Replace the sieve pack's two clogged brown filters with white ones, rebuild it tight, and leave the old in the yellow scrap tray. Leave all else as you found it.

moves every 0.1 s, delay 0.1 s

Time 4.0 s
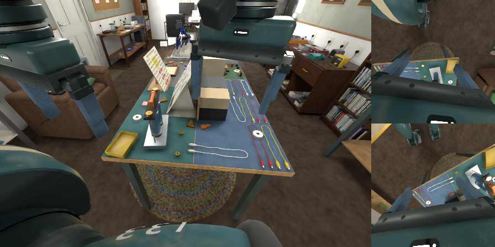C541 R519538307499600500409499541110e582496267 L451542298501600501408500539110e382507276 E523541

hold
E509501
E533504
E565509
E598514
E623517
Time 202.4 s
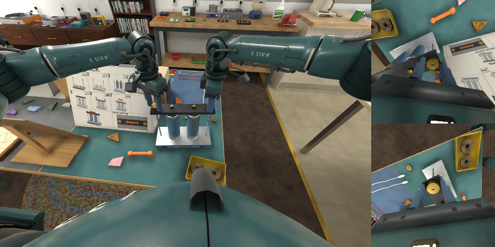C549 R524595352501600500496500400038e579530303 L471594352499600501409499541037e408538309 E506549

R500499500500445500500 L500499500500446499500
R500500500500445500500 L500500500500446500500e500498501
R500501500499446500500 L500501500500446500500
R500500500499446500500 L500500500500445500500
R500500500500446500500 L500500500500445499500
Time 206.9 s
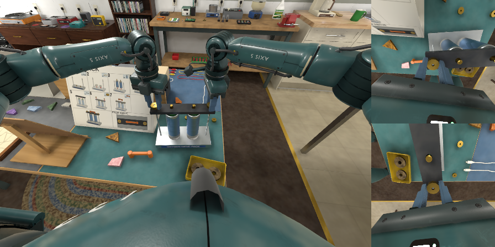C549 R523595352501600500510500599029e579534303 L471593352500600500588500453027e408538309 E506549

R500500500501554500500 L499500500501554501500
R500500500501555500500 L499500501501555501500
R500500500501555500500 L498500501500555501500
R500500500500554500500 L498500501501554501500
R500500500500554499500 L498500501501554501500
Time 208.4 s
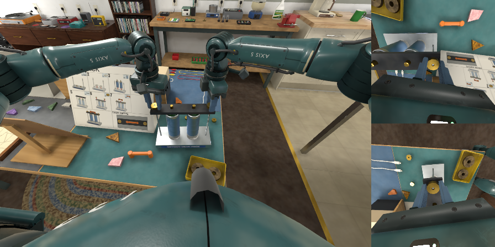C549 R523595352500600500495500400029e578529303 L471593351500600500409499542027e408538310 E506549

R500501500500534500500 L500500502501534500500
R501501500500513500500 L500500502501513500500
hold
hold
R500501500500500500510 L500500501501499500510
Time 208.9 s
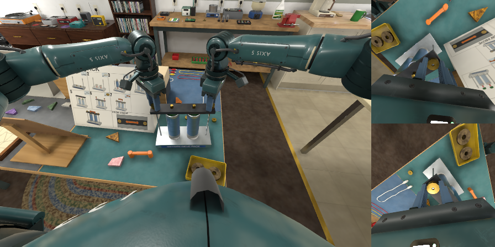C549 R524595352500600500456500410029e578528303 L471593351499600500433499575027e408537310 E506549

R500501500500500500509 L500500501501499500509
hold
R500500500500496499500 L500500499501496500500
R500500500500477499500 L500500499500477500500
R500500500500456500500 L500500500500457500500
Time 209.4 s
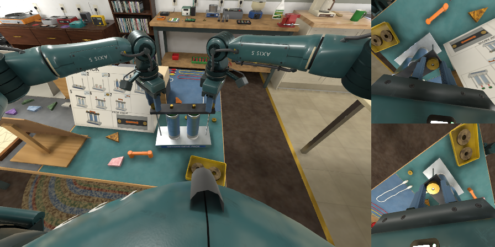C549 R524595352501600500462501407038e578528303 L471593351499600501428499570036e407537309 E506549

R501500501499447500500 L501501501500448499500
R501500501500446500500 L501500500500446499500e499498500
R499500500500446500500 L499500500500446500500
R499500499500446500500 L500500500500446500500
R500500500500445500500 L500501500500445500500
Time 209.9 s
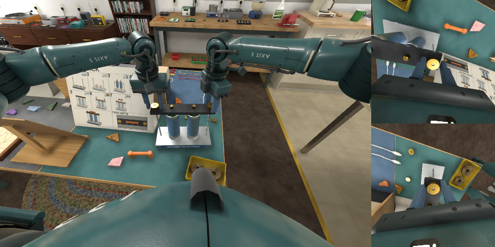C549 R524596352501600500557500418038e579530303 L471594352499600501402499479036e408538309 E506549

R501500500499446500500 L500500500500446500500
R500500500499446500500 L500500500500446499500
R499500500500446500500 L500500500501445499500
R500500500500446500500 L500500500500446500500e499498501
R500500500500446500500 L500500500500446500500
